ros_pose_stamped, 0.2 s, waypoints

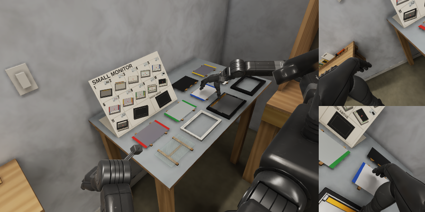R 543 -332 44, 10 0 -100, 99 3 10, 96, tips 17 -13 123, 21 107 124, 4 107 125, -12 108 121, -28 106 101. L 439 419 103, 0 0 -100, -99 -17 0, 96, tips 15 12 123, 21 -106 124, 4 -106 125, -13 -107 122, -28 -104 102. Base. Camera 47 508 706, 59 -52 -62, -70 -71 -7
right_pose: {position: {x: 0.5435, y: -0.3315, z: 0.0441}, orientation: {x: 0.696, y: 0.717, z: 0.035, w: 0.035}}
right_gripper: {position: 0.0960}
right_thumb: {thumb_x: 0.0166, thumb_y: -0.0130, thumb_z: 0.1228}
right_index: {index_x: 0.0210, index_y: 0.1068, index_z: 0.1238}
right_middle: {middle_x: 0.0039, middle_y: 0.1075, middle_z: 0.1249}
right_ring: {ring_x: -0.0123, ring_y: 0.1083, ring_z: 0.1206}
right_little: {little_x: -0.0284, little_y: 0.1058, little_z: 0.1014}
left_pose: {position: {x: 0.4386, y: 0.4185, z: 0.1030}, orientation: {x: -0.766, y: 0.643, z: -0.002, w: 0.000}}
left_gripper: {position: 0.0960}
left_thumb: {thumb_x: 0.0151, thumb_y: 0.0121, thumb_z: 0.1231}
left_index: {index_x: 0.0211, index_y: -0.1057, index_z: 0.1242}
left_middle: {middle_x: 0.0040, middle_y: -0.1063, middle_z: 0.1253}
left_ring: {ring_x: -0.0125, ring_y: -0.1068, ring_z: 0.1216}
left_little: {little_x: -0.0282, little_y: -0.1044, little_z: 0.1022}
base: {forward: 0.0000, left: 0.0000, turn_left: 0.000}

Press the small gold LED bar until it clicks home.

right_pose: {position: {x: 0.5431, y: -0.3309, z: 0.0513}, orientation: {x: 0.699, y: 0.713, z: 0.035, w: 0.038}}
right_thumb: {thumb_x: 0.0161, thumb_y: -0.0133, thumb_z: 0.1231}
right_index: {index_x: 0.0210, index_y: 0.1062, index_z: 0.1244}
right_middle: {middle_x: 0.0041, middle_y: 0.1079, middle_z: 0.1252}
right_ring: {ring_x: -0.0124, ring_y: 0.1077, ring_z: 0.1211}
right_little: {little_x: -0.0283, little_y: 0.1058, little_z: 0.1016}
left_pose: {position: {x: 0.4383, y: 0.4182, z: 0.1033}, orientation: {x: -0.766, y: 0.643, z: 0.002, w: -0.001}}
left_thumb: {thumb_x: 0.0150, thumb_y: 0.0120, thumb_z: 0.1231}
left_index: {index_x: 0.0211, index_y: -0.1056, index_z: 0.1242}
left_middle: {middle_x: 0.0040, middle_y: -0.1062, middle_z: 0.1253}
left_ring: {ring_x: -0.0126, ring_y: -0.1069, ring_z: 0.1215}
base: {forward: -0.0001, left: 0.0004, turn_left: 0.000}
